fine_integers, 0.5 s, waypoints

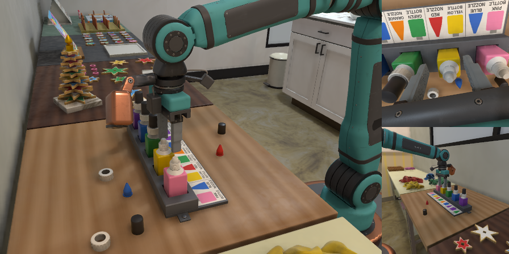R 682 178 103, 0 0 -100, -37 93 0, 56. Base. Camera 717 821 454, -11 -89 -44, -99 12 2
68170,17818,10254,-5956,30845,-18,5641,0,0,0

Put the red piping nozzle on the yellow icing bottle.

56178,9737,6810,-15435,27368,17,3541,-3,-1,1
